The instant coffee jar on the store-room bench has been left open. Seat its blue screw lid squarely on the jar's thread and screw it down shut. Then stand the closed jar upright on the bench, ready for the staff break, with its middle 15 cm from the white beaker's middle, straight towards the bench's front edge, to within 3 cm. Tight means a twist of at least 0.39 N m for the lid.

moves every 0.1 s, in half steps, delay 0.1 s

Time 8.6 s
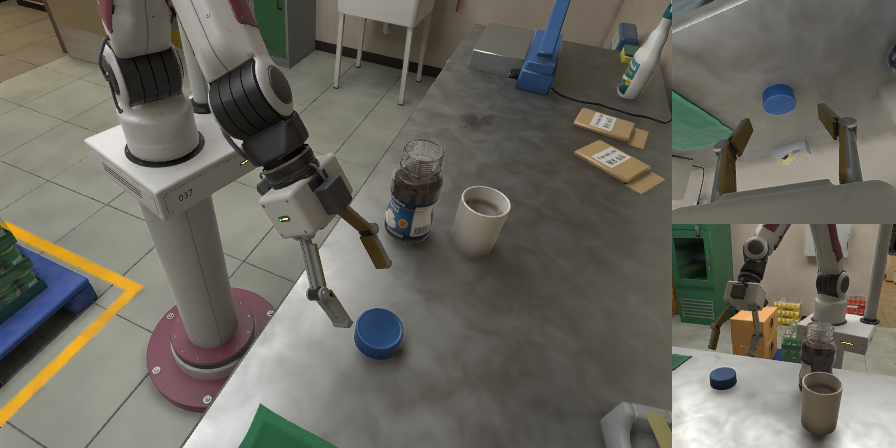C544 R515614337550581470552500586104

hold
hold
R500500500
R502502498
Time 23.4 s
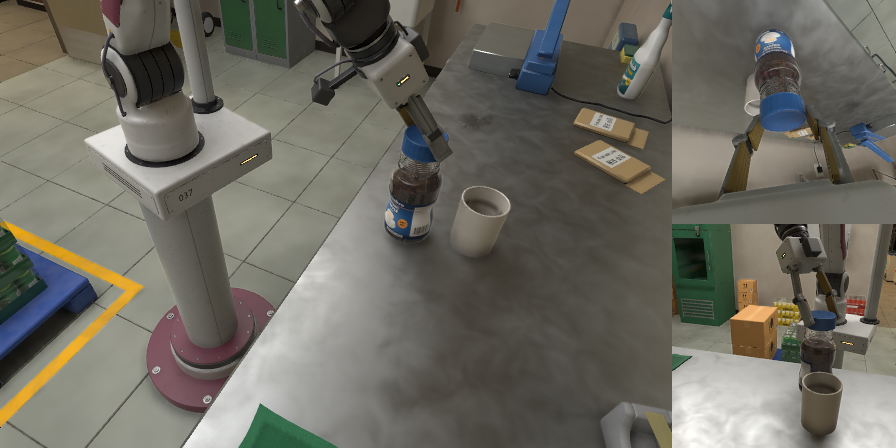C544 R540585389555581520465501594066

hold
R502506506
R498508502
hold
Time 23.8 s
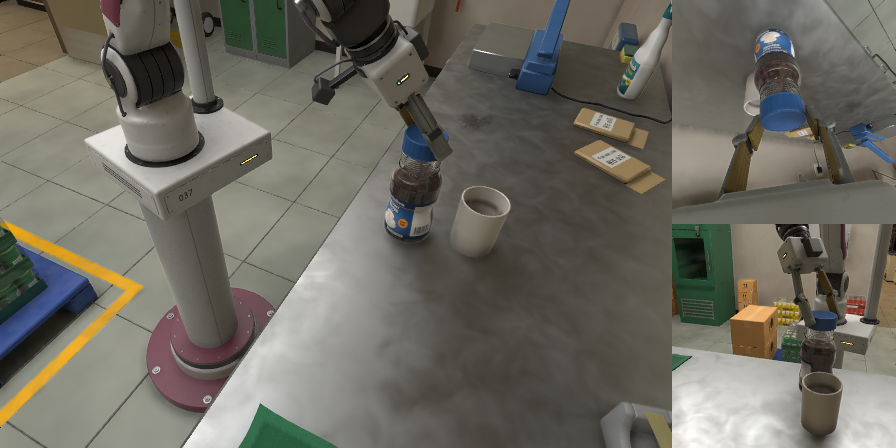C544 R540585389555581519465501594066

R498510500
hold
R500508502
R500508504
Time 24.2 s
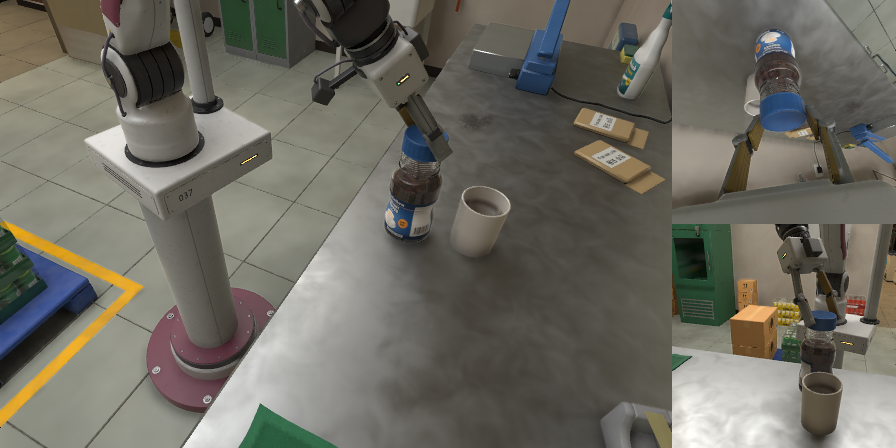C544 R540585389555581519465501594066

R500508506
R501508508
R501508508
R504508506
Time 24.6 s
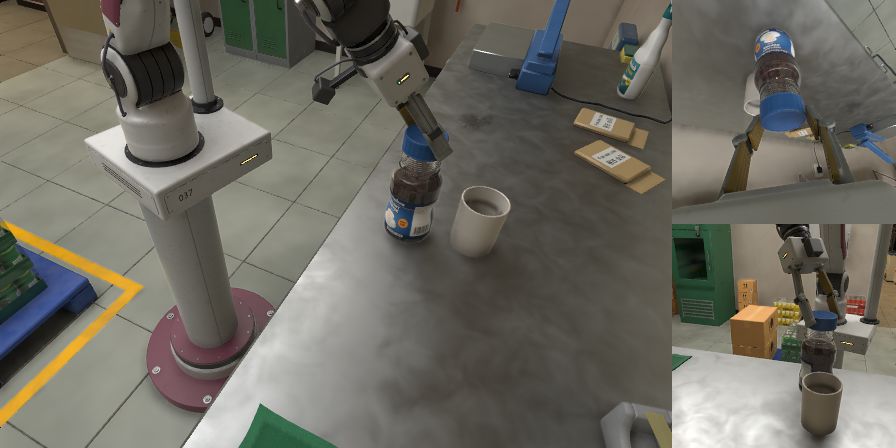C544 R540585390555581519465502594066

hold
R504506504
R504508504
R504508504502498500500
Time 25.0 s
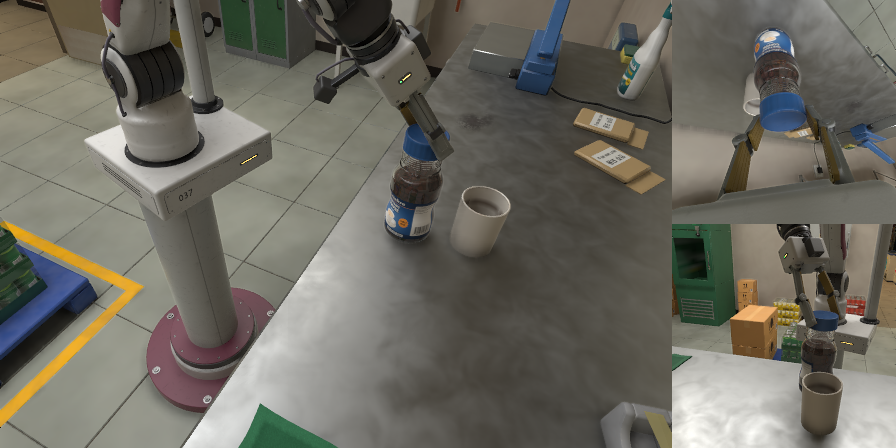C544 R540585390555581519465501594066

R506508504
R506508502
hold
R506506500
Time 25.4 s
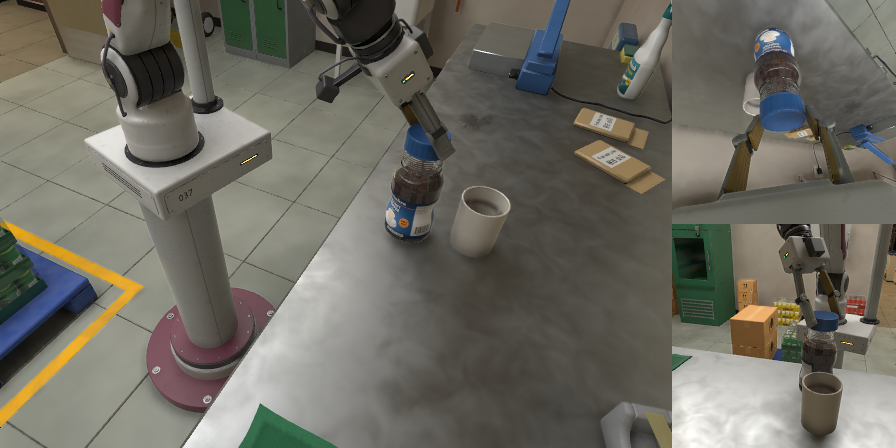C544 R541585390554582519465501594066

hold
R506506500
R504508498
hold
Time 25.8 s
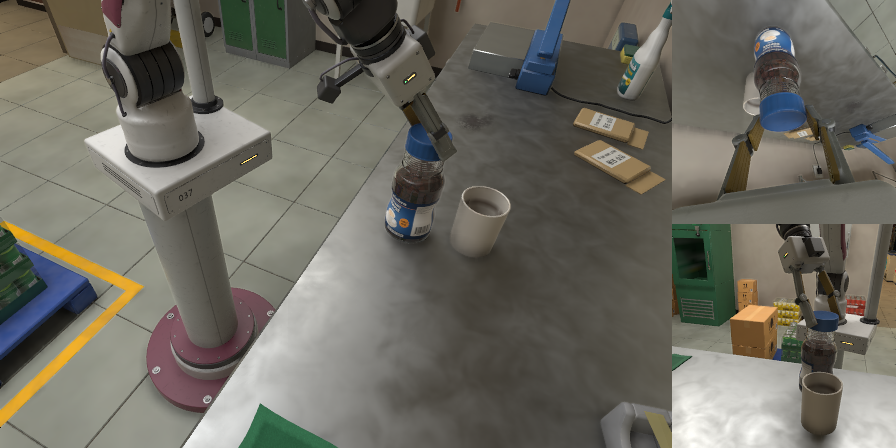C544 R541585389554582520465501593066

R504506498
R504506496
hold
hold
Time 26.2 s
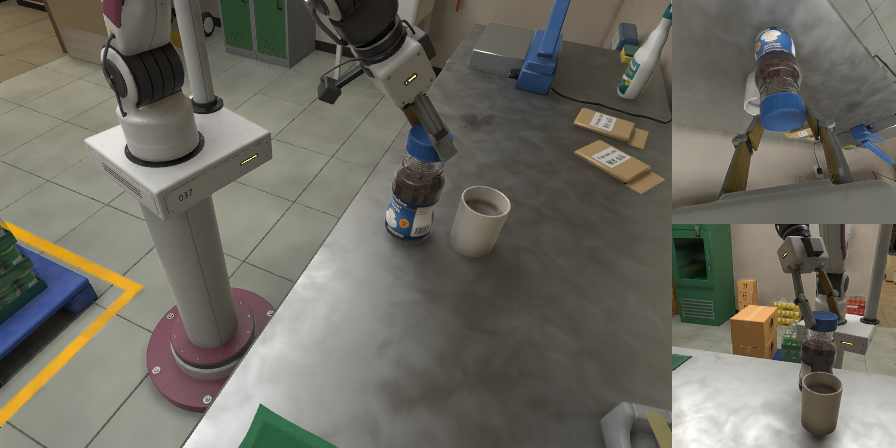C544 R541585389554582520465501594066

R502506496
hold
R500506496
R498506496
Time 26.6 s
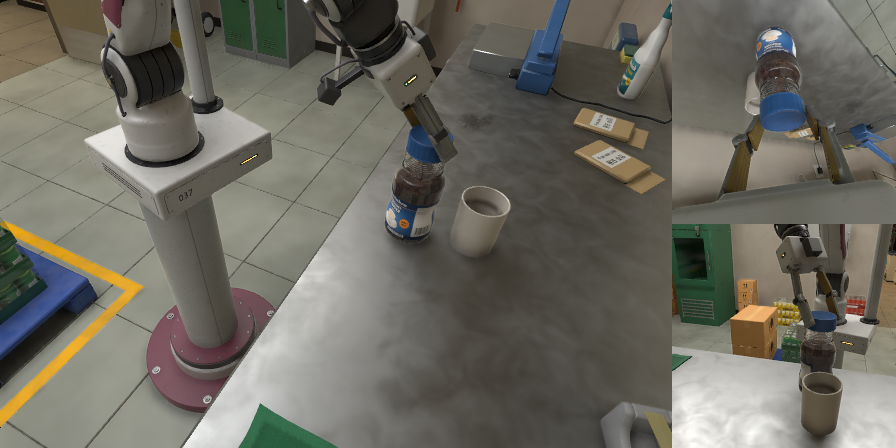C544 R541585388554582520465501594066

hold
R498506498
hold
R498508498
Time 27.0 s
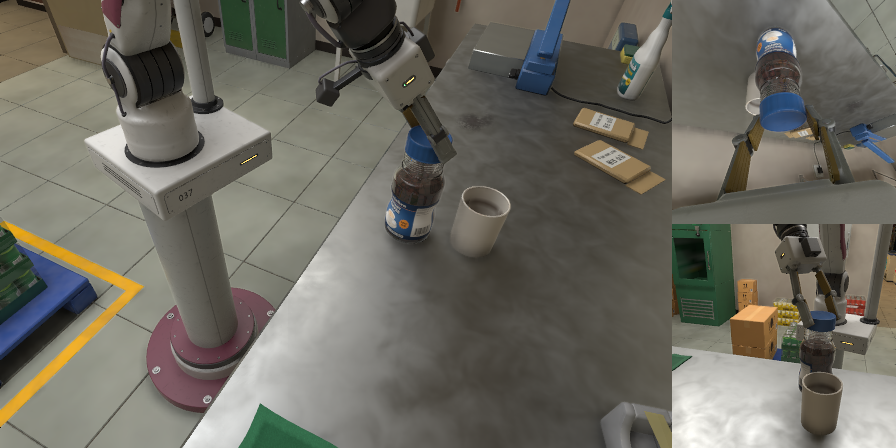C544 R541585388554581520465501594066

R500506498
R500506500
R502506502500502500500
hold
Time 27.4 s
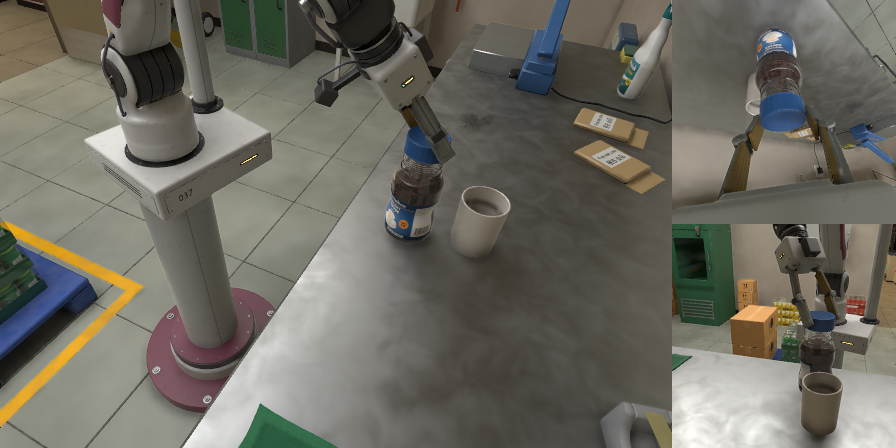C544 R541585388554581520465501594066

R502506500
R500506498500502498500
hold
R500506500
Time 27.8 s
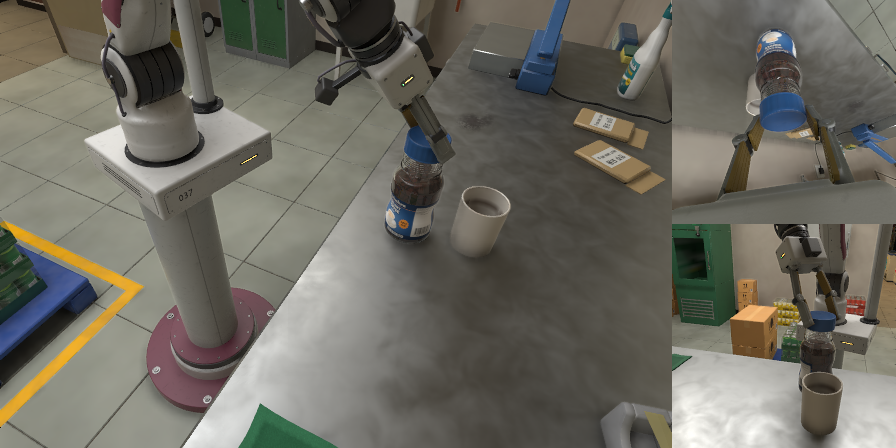C544 R541585388555582519466501594066

hold
hold
R498508498
R496506498
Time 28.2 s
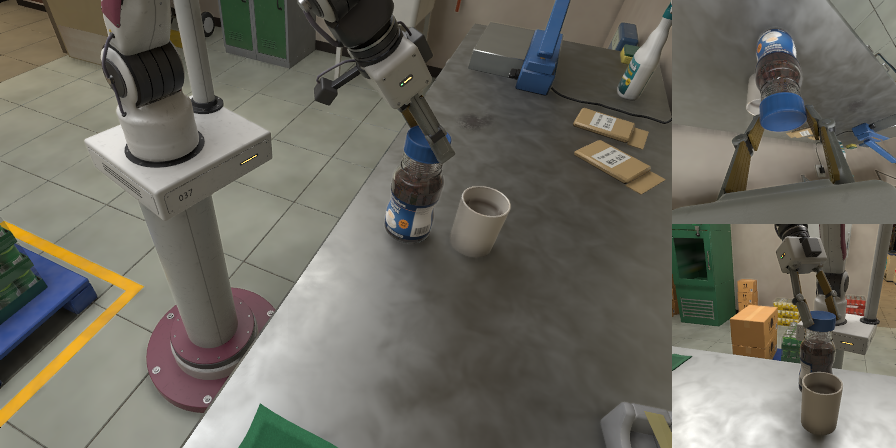C544 R541585388555581519466501594066

R496506500
R496506502
hold
R498506502
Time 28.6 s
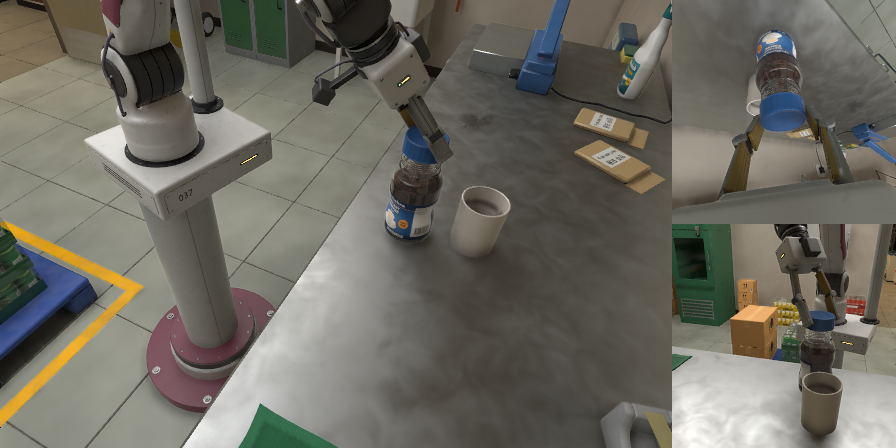C544 R540585388555581519466501594066

R500506504
hold
R498506504
R498506504
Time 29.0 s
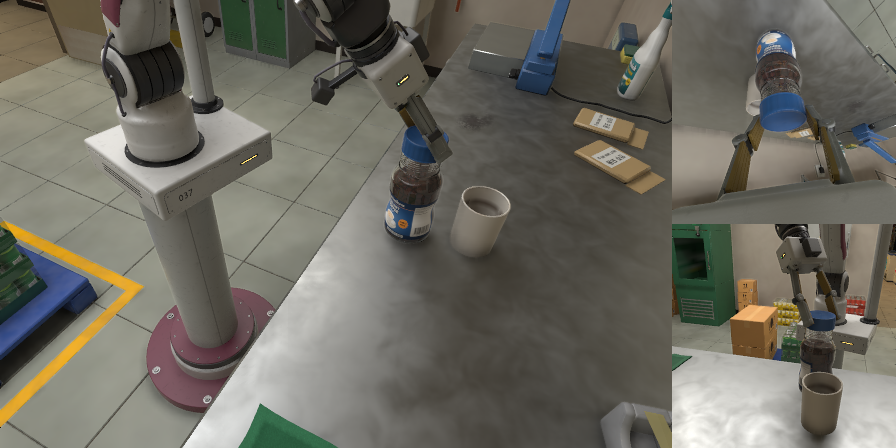C544 R540585388555581519466501594066

hold
R502508504
R500508504
R500506506
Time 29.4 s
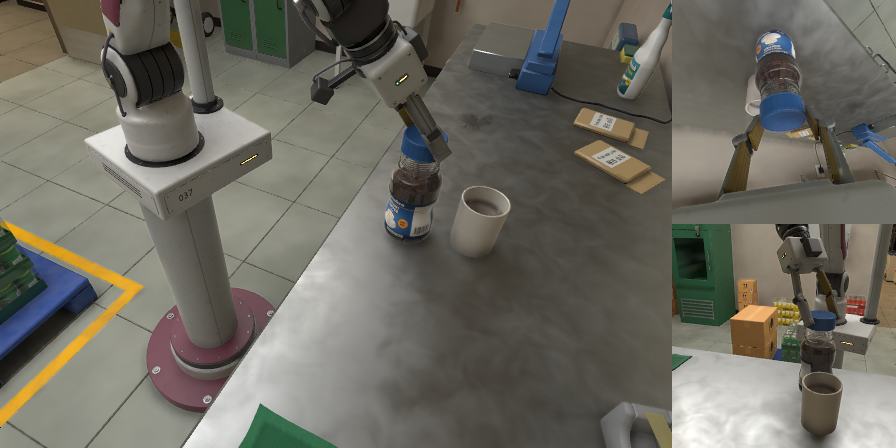C544 R540585389555581519466501594066

R500506506
R502508506
R502508504
R502508504
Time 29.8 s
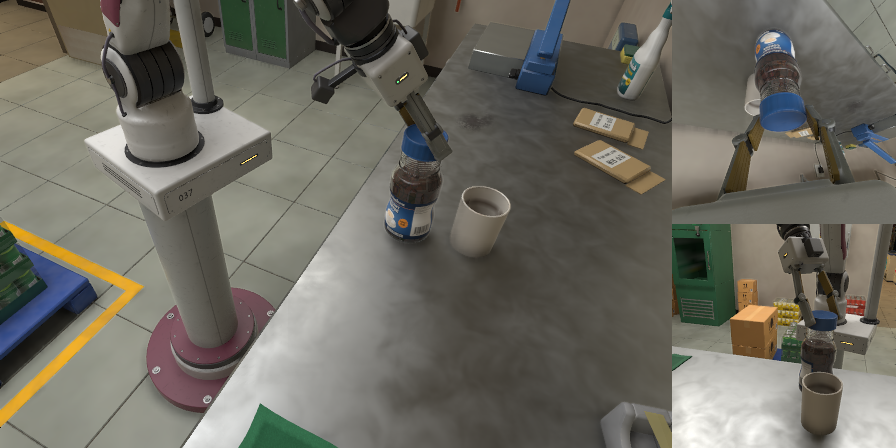C544 R540585389555581518466502594066

R502508504
R504508506
hold
R504508504
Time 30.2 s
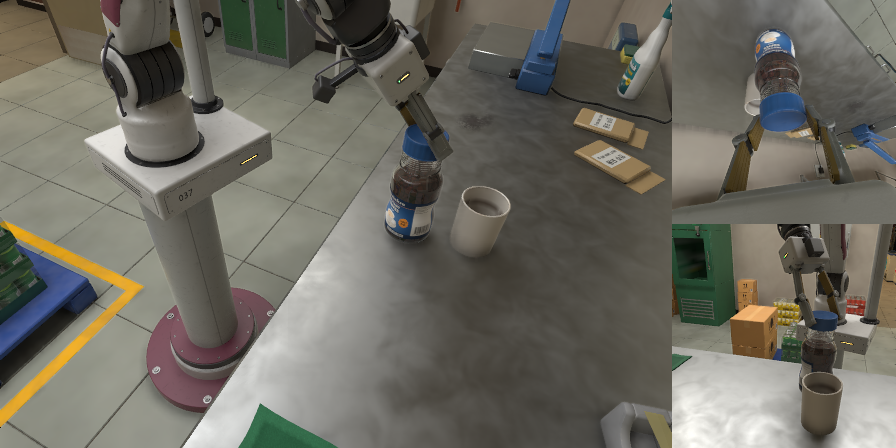C544 R540585390555581518466502594066

hold
R504508502504500500500
R504508502
R506508502
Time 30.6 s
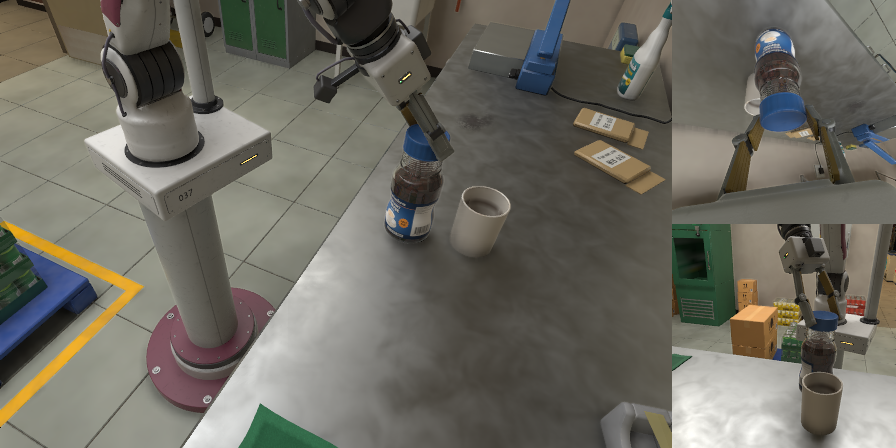C544 R541585389555582518466502594066

R504508500
R504506500
R502506498
hold
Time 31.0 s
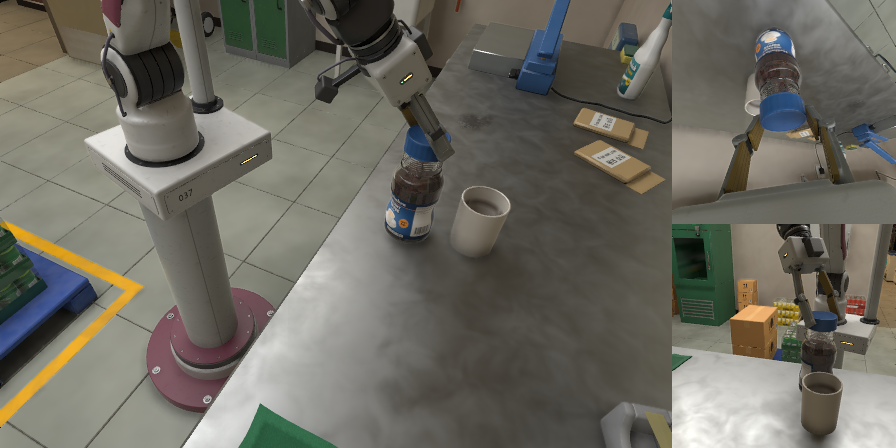C544 R541585389555582518466501594066

R500508500
R500506500502504500500
hold
R502506500502502498500
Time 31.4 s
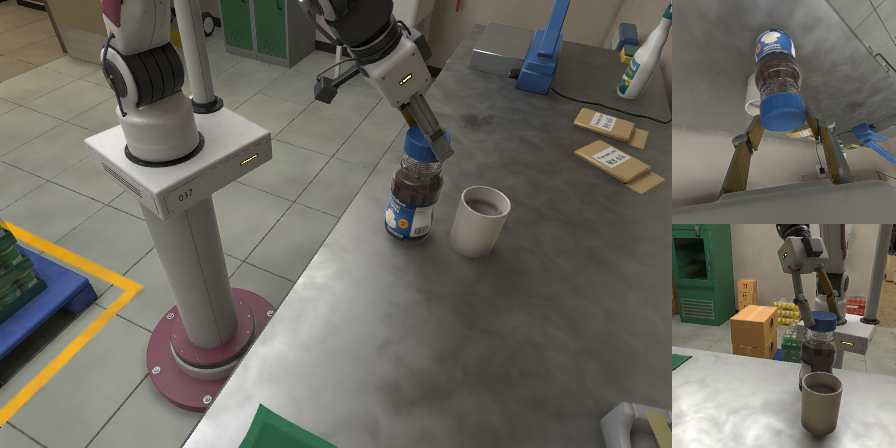C544 R541585389555582518467501594066

R500506502502498498500
hold
hold
R502506500
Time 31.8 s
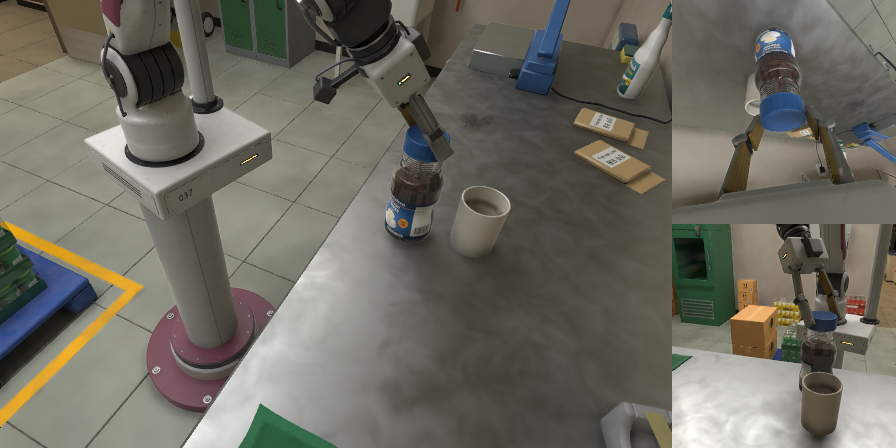C544 R540585389555581518467501594066

hold
hold
R500500500500500500500
R502500500
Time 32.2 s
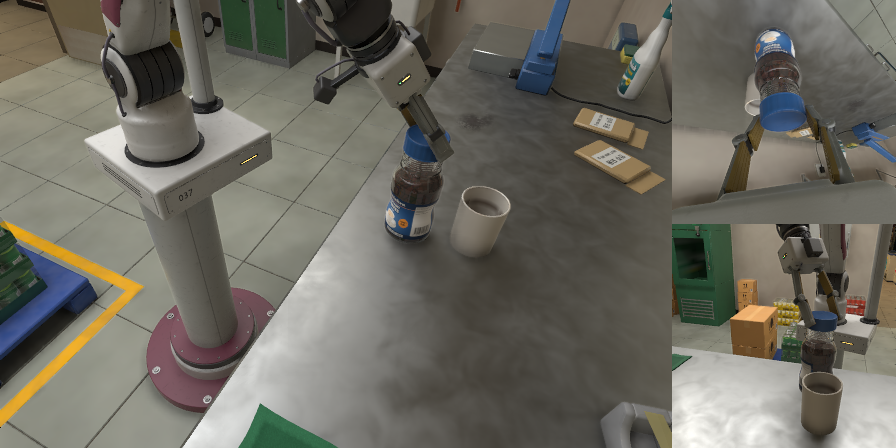C544 R540585389555581519467501594066

R500498498
hold
hold
R500498498
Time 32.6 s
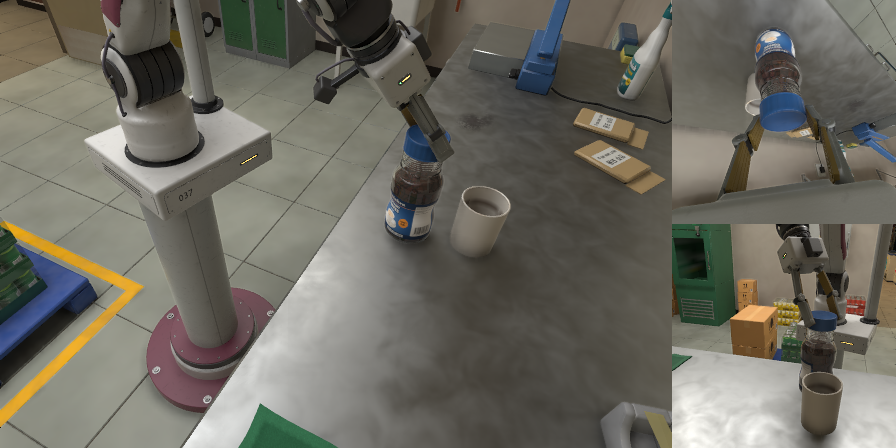C544 R540585389555581519467501594066

hold
hold
hold
hold
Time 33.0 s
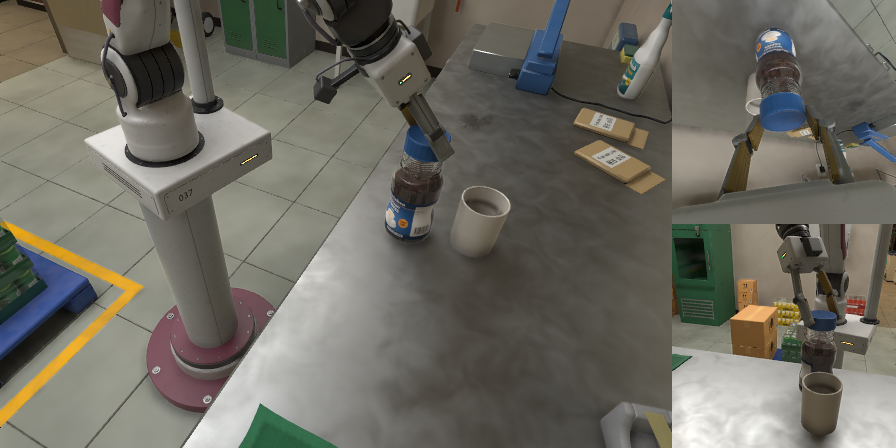C544 R541585389555581519467501594066

hold
R498500502
R498502502
hold
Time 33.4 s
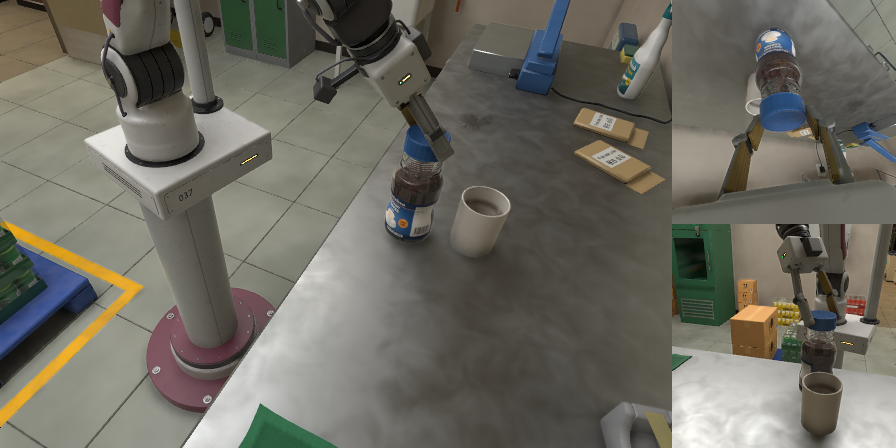C544 R540585389555581519467501594066

R500504500
R500506500
R500510500
R500510500500498500500
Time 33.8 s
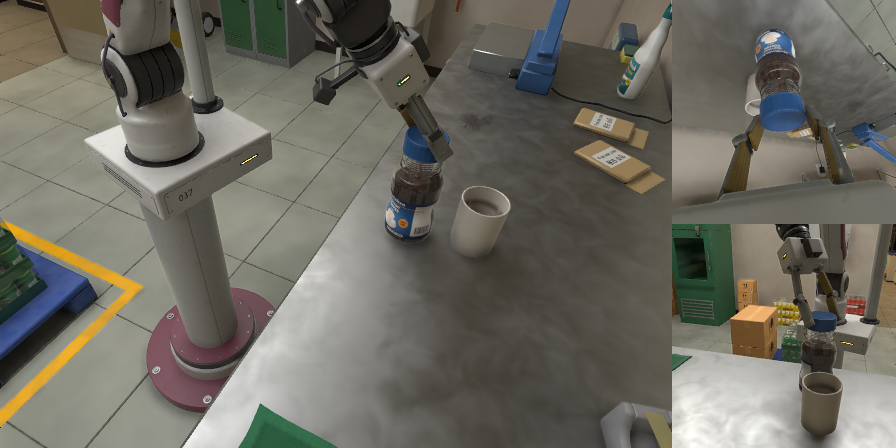C544 R540586389555581519467501594066

R500512500500494500500
R500512500502490500500
R500512500502486500500
R500512500500484500500
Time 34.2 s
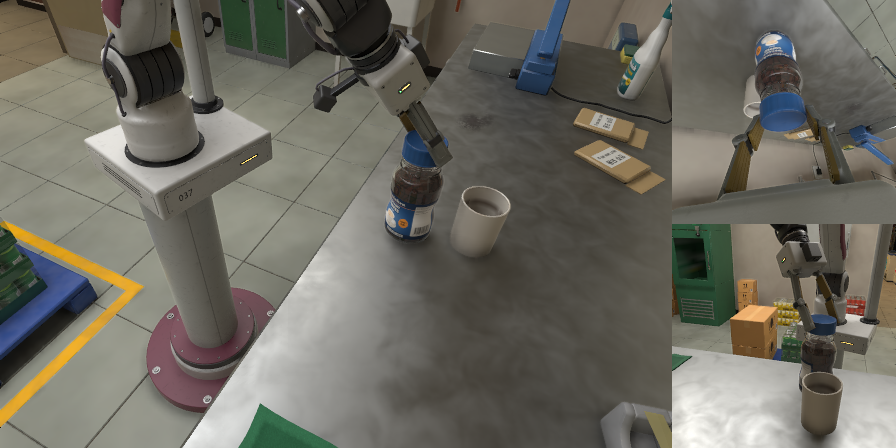C544 R540588389555581520464501593066

R500512500500484500500
R500514500500488500500
R500514500500492500500
R500514500
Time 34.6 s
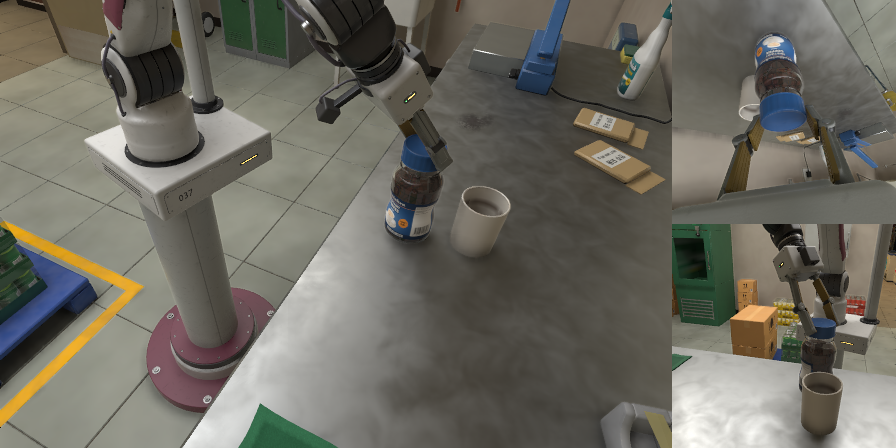C544 R540590389552581526455500589066

R500514500
R500500500500500500500
hold
hold
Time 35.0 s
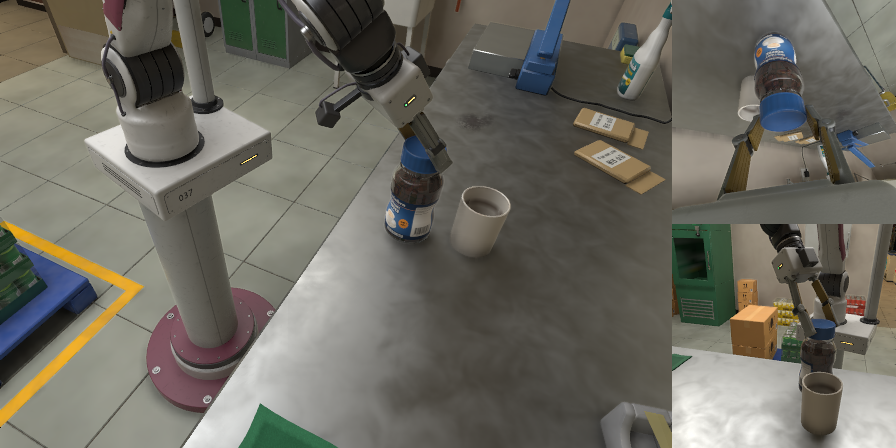C544 R540590389553581527454500589066

hold
hold
hold
R500512500
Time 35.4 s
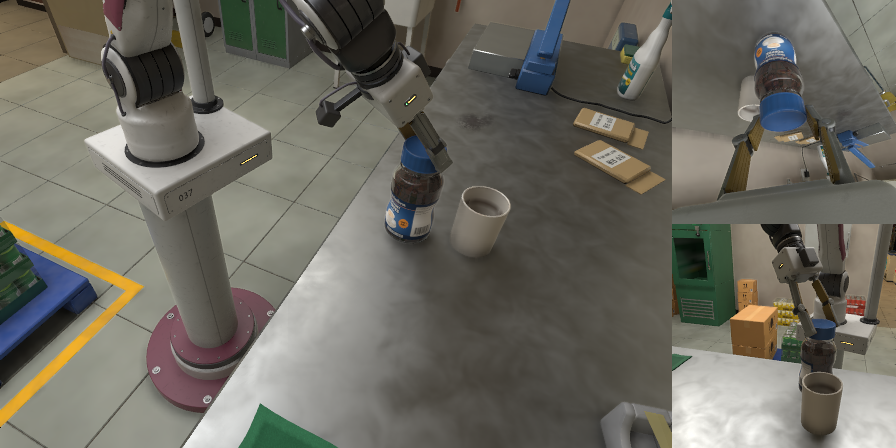C544 R540590389552581527454500589066

R500522500498502502500
R500528500498512502500
R502532500498522502500
R502532500498534502500
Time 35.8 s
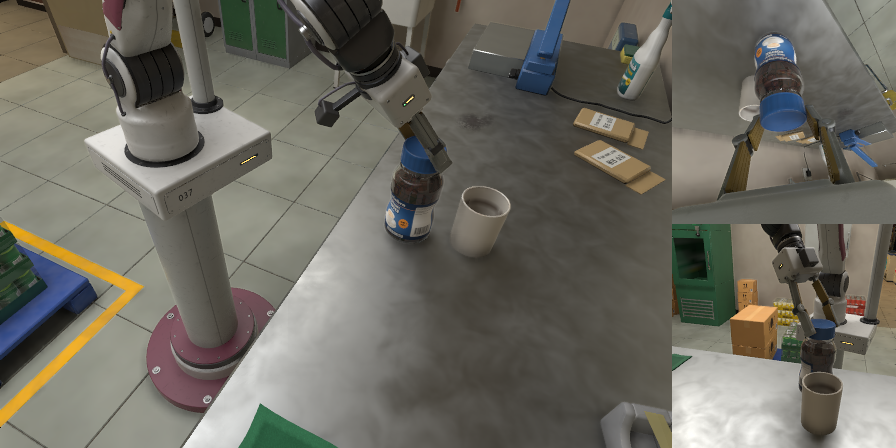C544 R540590389554581525458500591066

R502532500498542502500
R502532500498548502500
R502532500498550502500
R502532500498548502500
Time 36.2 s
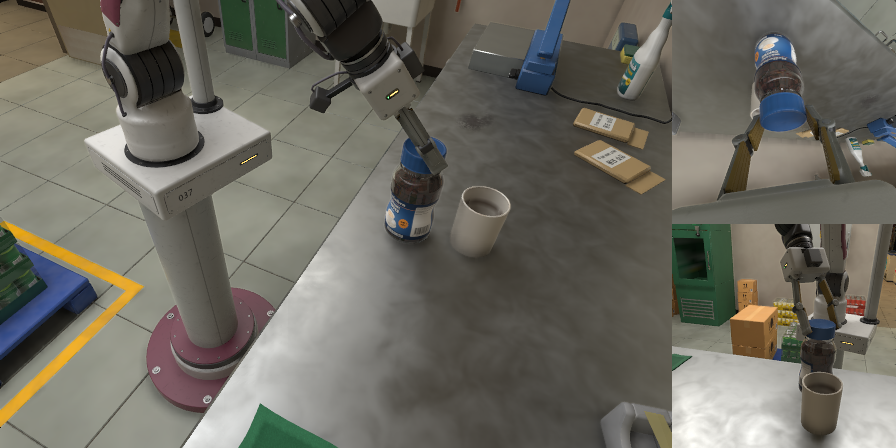C544 R540590389558581511482500598066

R502532500500548502500
R502532500500546502500
R502532500500544502500
R502532500500540502500
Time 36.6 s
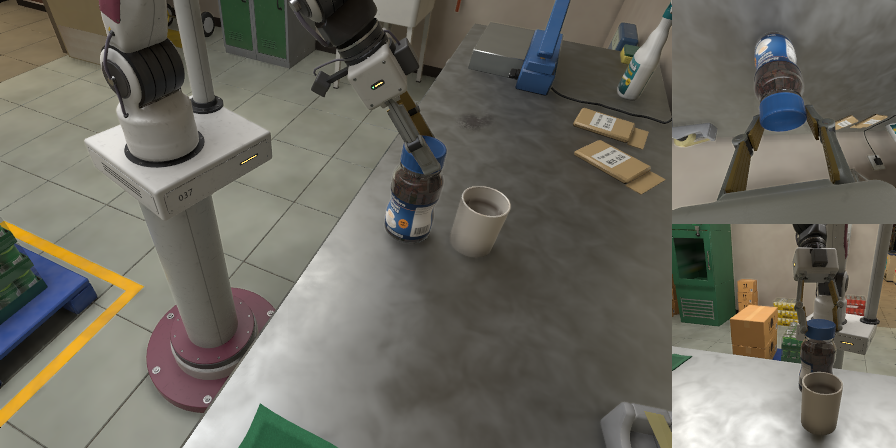C544 R540590389559580495508500600066

R502532500500534502500
R502532500500530502500
R500532500500528502500
R502532500500528502500
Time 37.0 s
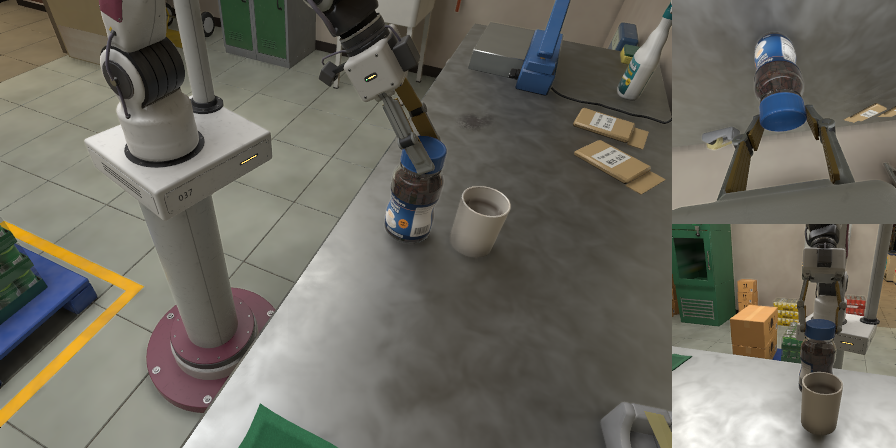C544 R540590388557580482530500596066

R502532500500528502500
R502532500500528502500
R502532500500528502500
R500532500500528502500
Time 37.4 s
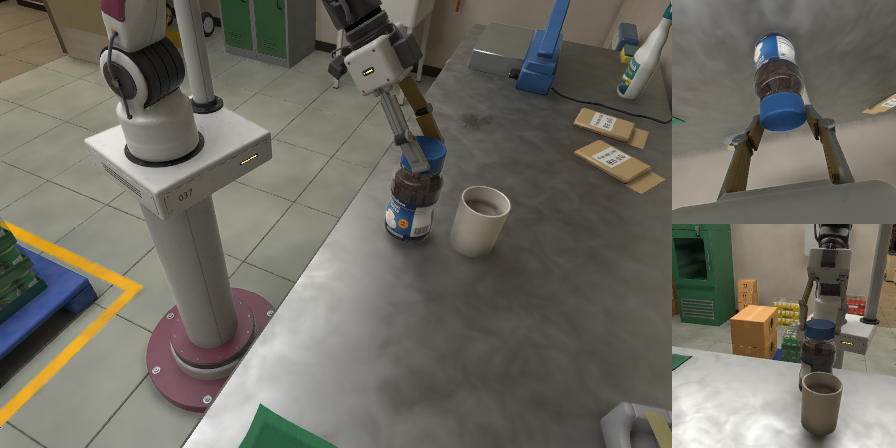C544 R540591388552580471547501588066

R500532500502530502500
R500532500502534502500
R500532500502538504500
R500532500502544502500
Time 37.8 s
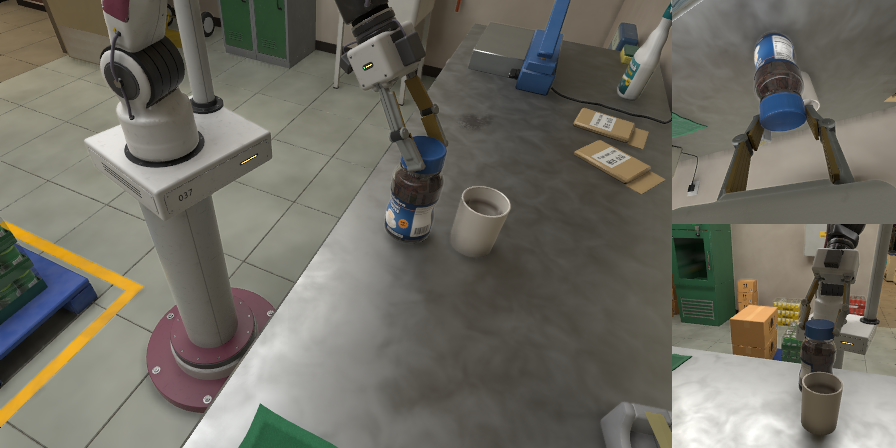C544 R540591388546580462563501578066

R500532500502546502500
R500532500502550502500
R500532500502550502500
R500532500502550502500
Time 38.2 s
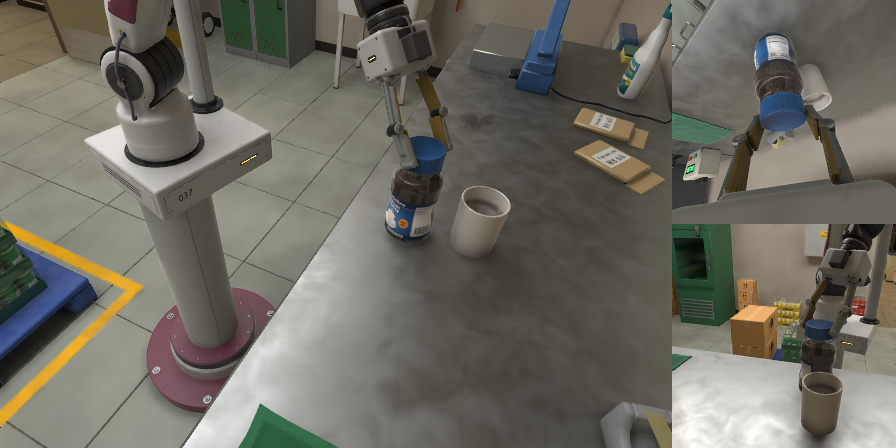C544 R540591388534580451582501557066

R500532500502548502500
R500532500502546502500
R500532500502542502500
R500532500502532500500
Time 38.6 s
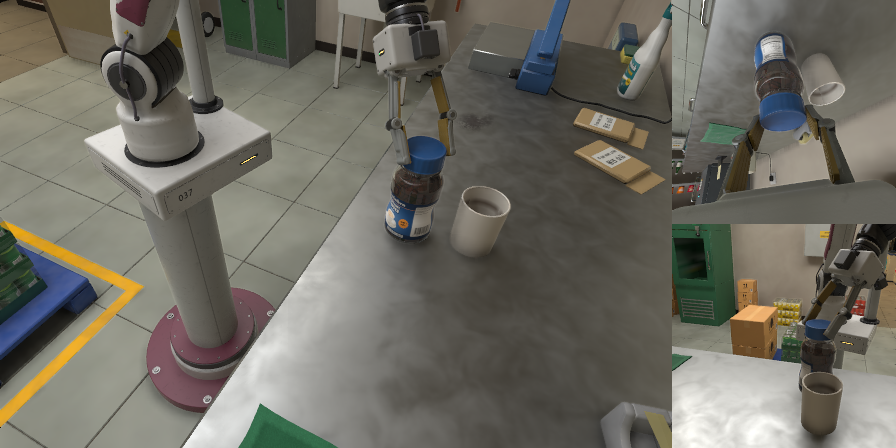C544 R540591388518580443595501532066

hold
hold
hold
R500516500
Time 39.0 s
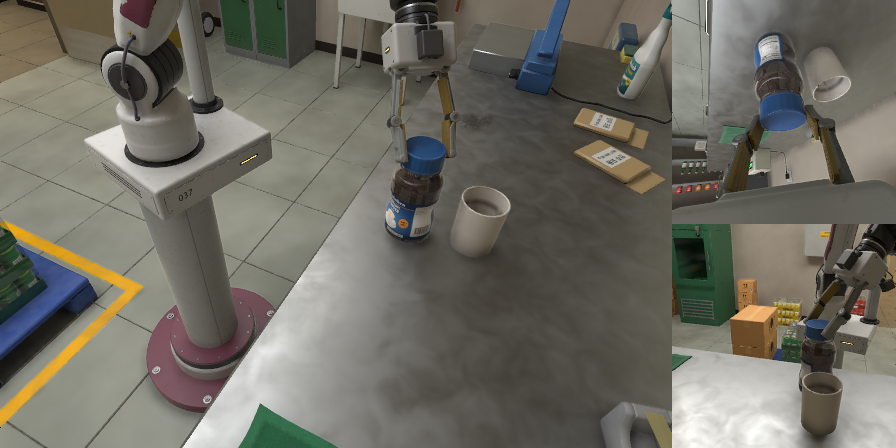C544 R540591388512580441598501522066

R500504500500500502519
R500500500
hold
hold
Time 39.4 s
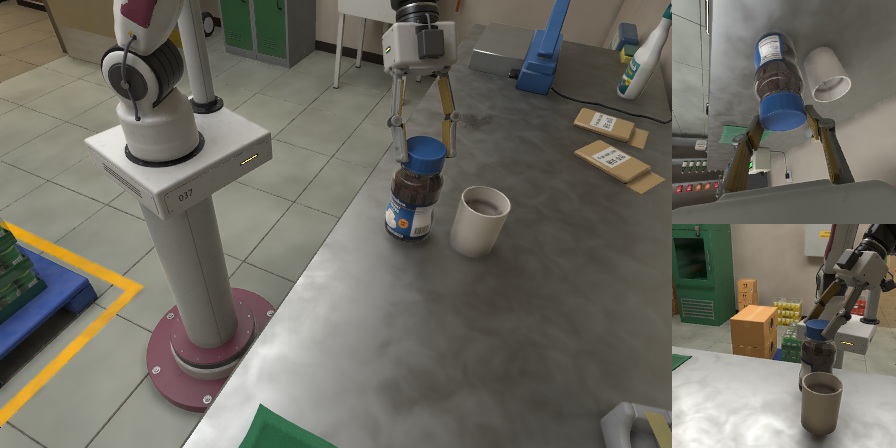C544 R540591388512580441598501522066

hold
hold
hold
R502500500500490500500
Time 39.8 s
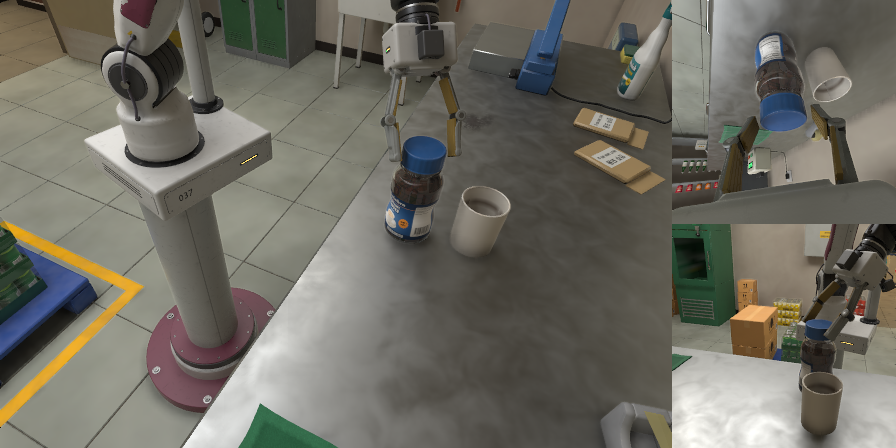C544 R540591388512580441598501522085

R502500502500480500500
R500500502500466500500
R498500502502458500500
R498500500502452500500
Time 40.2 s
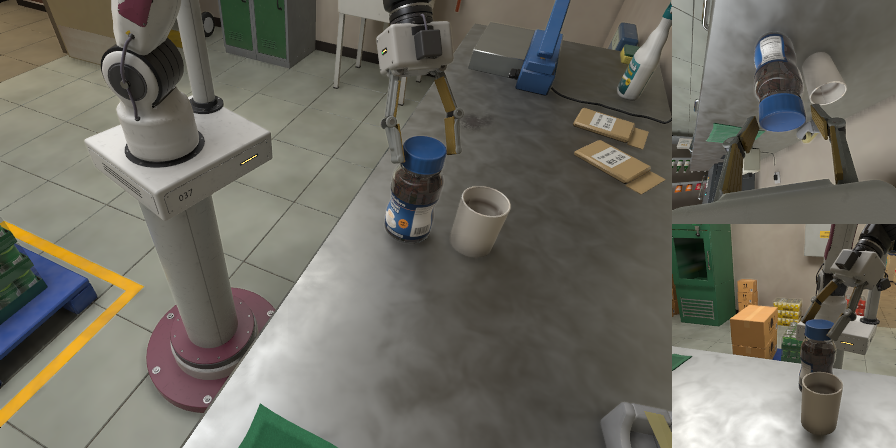C544 R540591389518580443595502531085

R500500500502452500500
R500500502502452500500
R500500502502452500500
R498500502502452500500
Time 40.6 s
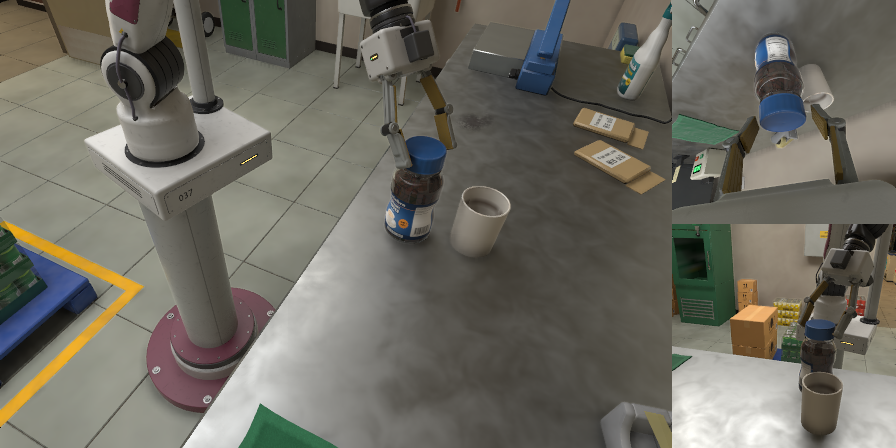C544 R540591389535581452580501560085

R500500500502454500500
R500500500502458500500
R500500500500464500500
R500498500500466500500
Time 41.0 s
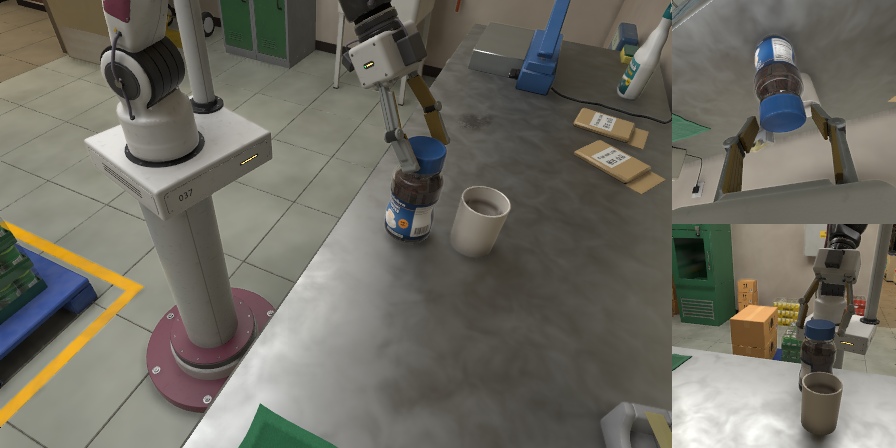C544 R540591389546581464561500579085

R500500500500468500500
R500500500500468500500
R500500500500468500500
R500500500500468500500
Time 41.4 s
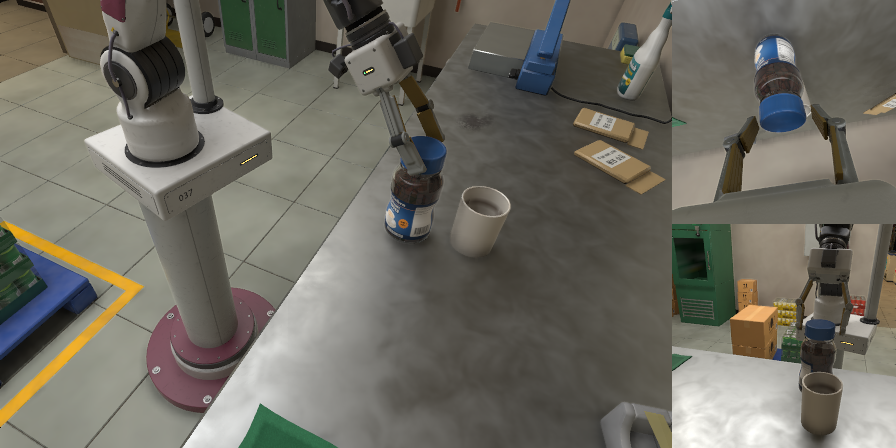C544 R540591389552581473546500589085

R500500500500468500500
R500500502500468500500
R500500500500464500500
R500500500500462502500
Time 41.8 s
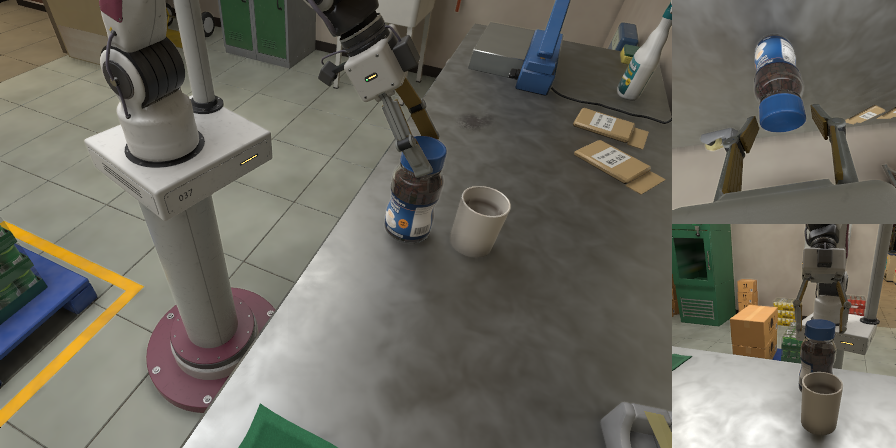C544 R540591389556581484526500596085

R502500500500458500500
R502498502500454500500
R500500500500452500500
R502498500500450500500
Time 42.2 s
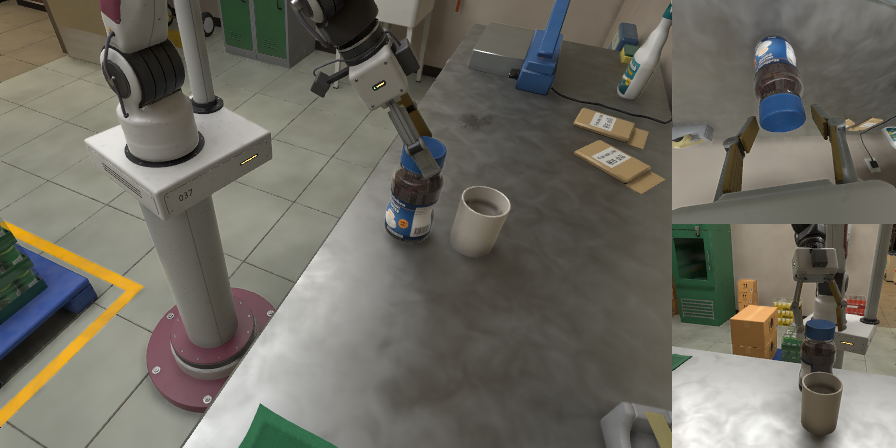C544 R540591389558581499501500600085

R500500500500450500500
R500500500500452500500
R500502500500454500500
R500502500500460500500
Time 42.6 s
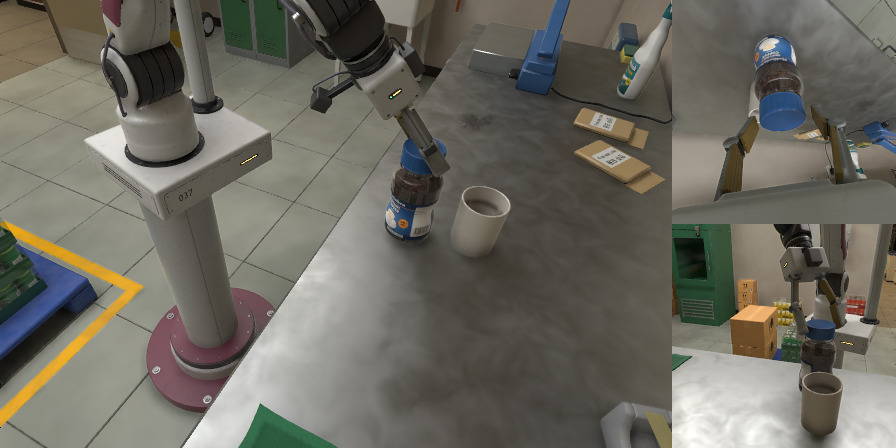C544 R540590389556581516471500596085

R500500500500468500500
hold
R500500500
hold
